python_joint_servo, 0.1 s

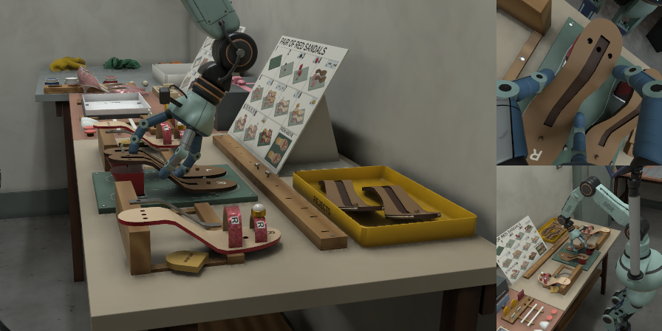R joints 4 44 97 -3 66 -95, 360 -42 63, -57 -2 -82, -4 100 1, 88, tips 0 -45 146, 48 29 147, -47 27 146. Torso joints 280. Base. Camera 192 -1171 377, 28 92 -27, 96 -28 1
arm.servo_j([0.072, 0.775, 1.694, -0.053, 1.144, -1.652])
arm.gripper.move(0.088)
arm.move_thumb(0.000, -0.045, 0.146)
arm.move_index(0.048, 0.029, 0.147)
arm.move_middle(-0.047, 0.027, 0.146)
torso.move(0.280)
base.move(0.000, 0.000, 0.000)

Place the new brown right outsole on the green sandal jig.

arm.servo_j([0.072, 0.775, 1.694, -0.053, 1.143, -1.651])
arm.gripper.move(0.083)
arm.move_thumb(0.000, -0.041, 0.146)
arm.move_middle(-0.044, 0.024, 0.146)
